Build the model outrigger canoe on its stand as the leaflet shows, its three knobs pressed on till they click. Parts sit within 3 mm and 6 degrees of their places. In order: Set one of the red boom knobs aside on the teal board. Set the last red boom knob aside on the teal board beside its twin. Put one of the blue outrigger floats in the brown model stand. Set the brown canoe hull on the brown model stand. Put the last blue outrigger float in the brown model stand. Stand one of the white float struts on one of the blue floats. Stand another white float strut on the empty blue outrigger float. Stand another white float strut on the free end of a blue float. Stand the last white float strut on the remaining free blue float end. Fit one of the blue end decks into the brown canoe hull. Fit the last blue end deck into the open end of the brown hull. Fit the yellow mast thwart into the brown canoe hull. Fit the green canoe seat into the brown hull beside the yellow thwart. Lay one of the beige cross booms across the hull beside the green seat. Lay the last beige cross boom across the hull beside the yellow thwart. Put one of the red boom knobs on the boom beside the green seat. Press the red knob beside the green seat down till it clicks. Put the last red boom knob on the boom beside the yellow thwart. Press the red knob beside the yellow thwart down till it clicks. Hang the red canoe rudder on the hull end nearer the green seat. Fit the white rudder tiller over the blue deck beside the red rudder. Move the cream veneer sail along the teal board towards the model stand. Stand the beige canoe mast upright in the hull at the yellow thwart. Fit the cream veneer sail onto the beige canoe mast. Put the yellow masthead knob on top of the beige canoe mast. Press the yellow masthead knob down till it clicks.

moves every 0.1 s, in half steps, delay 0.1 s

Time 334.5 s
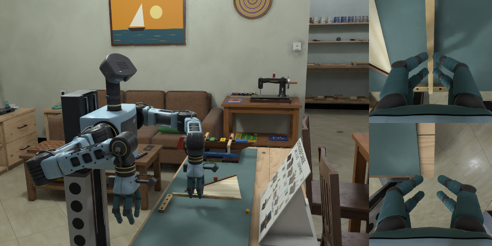C514 R459634512500600500479500402026t519479631i519521631m481521631r481479631e390604537 L512658607500600500477500403006t519511631i519489631m481489631r481512631e505603684

hold
hold
hold
hold
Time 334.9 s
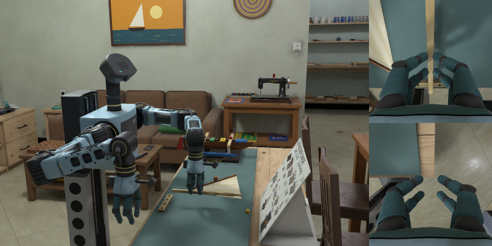C514 R459634512500600500479500402026t519479631i519521631m481521631r481479631e390604537 L512655607500600500477500403006t519511631i519489631m481489631r481512631e504601684

hold
R497490503e502490499 L500490503e499490498
R497474503e502476499 L500476503e499476498
R498456504e503464497 L500458503e500460497
R500444503e506456498 L497446503e497454497
R500442503e506452498 L497442503e497450497
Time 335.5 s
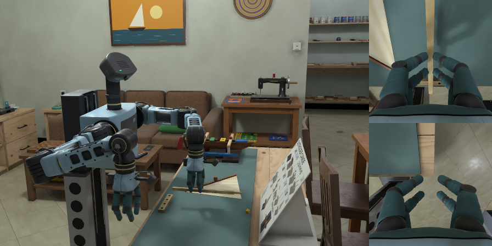C514 R459631512500600500479500402026t519479631i519521631m481521631r481479631e390601537 L513652607500600500477500403006t519511631i519489631m481489631r481512631e505597684

R500444503e504450499 L497444503e497450497
R498444501e502446499 L497444503e500446497
R498446501e500444500 L497446503e499448498
R497444503e500442500 L500444503e499446498
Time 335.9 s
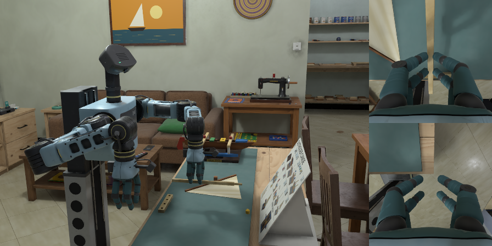C514 R459622512500600500479500402026t519479631i519521631m481521631r481479631e391593537 L512643607500600500477500403006t519511631i519489631m481489631r481512631e504589684

R498442504e500442500 L500442503e497444497
R498442504e502442499 L500444503e500442497
R500450503e500444500 L497452503e497448497
R498468501e498456501 L497468503e497462497
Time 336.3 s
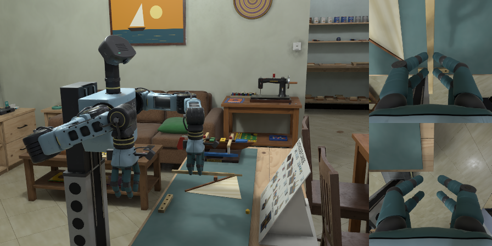C514 R459613513500600500479500402026t519479631i519521631m481521631r481479631e391584537 L513634607500600500477500403006t519511631i519489631m481489631r481512631e505580684

R498484501
hold
hold
hold
